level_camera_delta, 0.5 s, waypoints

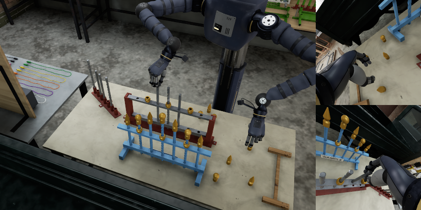R -10 910 1048, -6 100 -6, -73 -9 -68, 5, tips 16 38 124, 25 57 125, 7 58 125, -10 43 56, -22 42 51. L 456 1109 835, 0 100 1, 31 0 95, 40, tips 15 -19 124, 24 -74 125, 6 -74 125, -10 -40 66, -21 -39 59. Base. Camera 1252, -1 71 70, 100 1 0

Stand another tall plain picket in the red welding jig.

R500543501500500500495t502514495i498493497m500495498r500500500l501498501 L501500501t500500500i500501500m500501500r500500500l500500500 B500500501
